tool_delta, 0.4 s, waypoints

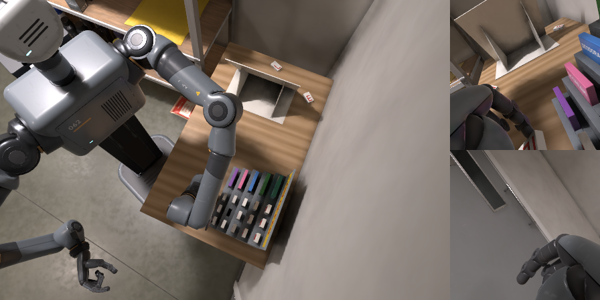R -395 1029 -130, 93 21 -29, -26 -14 -95, 23, tips 16 19 123, 26 74 125, 6 44 75, -13 40 67. L -61 1043 185, 17 99 4, -27 8 -96, 13, tips 16 -26 123, 25 -67 124, 6 -45 64, -14 -42 56. Base. Camera 1145, 0 95 31, 100 0 0

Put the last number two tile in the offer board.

R500500500500500500501t500500500i500500500m500500500r500500500 L544534484489553492487t502493499i500507498m500500500r500500501 B500500500
